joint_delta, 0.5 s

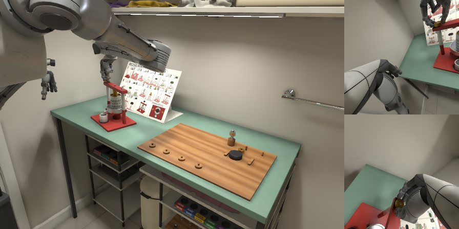R joints 62 23 -67 97 49 -61 27, 628 108 1064, 0 -2 -100, 55 84 -2, 23, tips 15 30 133, 26 69 135, 7 70 135, -11 47 60. L joints -6 13 -36 144 -30 -114 55, 371 237 1032, 0 0 -100, -82 -57 0, 104, tips 9 10 133, 25 -112 135, 6 -113 135, -11 -113 131. Torso joints 904. Base. Camera -316 -718 1370, 84 38 -38, 43 -90 3

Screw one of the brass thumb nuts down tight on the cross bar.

R559509500412807555075504t500498500i500502500m500502500r500498506 L500500499501499499500500
